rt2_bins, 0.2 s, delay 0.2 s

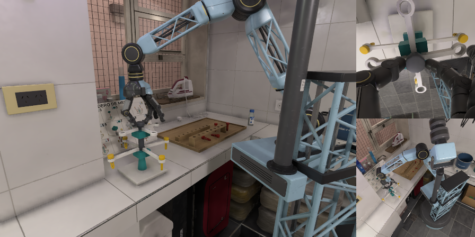R 358 581 251, 1 -5 -100, 24 -97 5, 32, tips 0 -29 175, 30 94 176, 0 26 177, -30 94 176. Base. Camera -502 727 503, 90 -34 -27, -35 -94 1

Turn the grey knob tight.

0 128 127 127 128 129 126 199 128 125 129 128 128 128 128 132 129 128 128 128 128 128 128
